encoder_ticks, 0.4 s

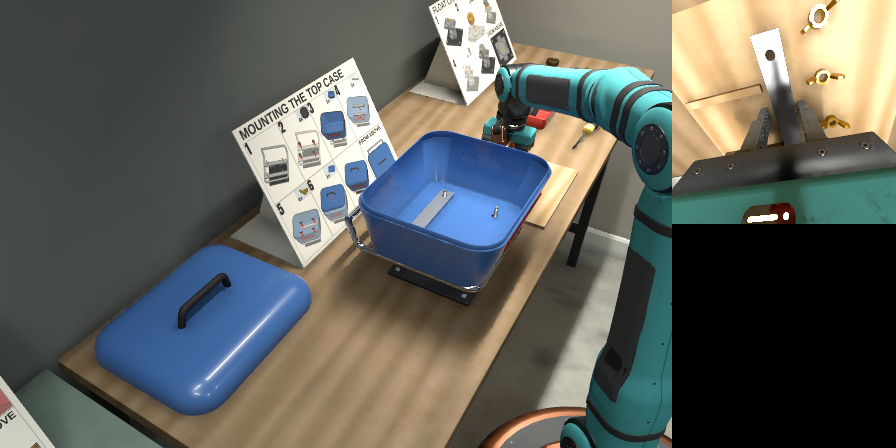R joints 51 4 106 0 70 -137, 455 -479 13, 0 0 -100, -100 5 0, 39. Camera 164 787 786, 41 -69 -60, -86 -51 0
2623,2093,3251,2047,2848,484,39

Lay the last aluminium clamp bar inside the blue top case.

2623,2091,3244,2047,2858,485,18
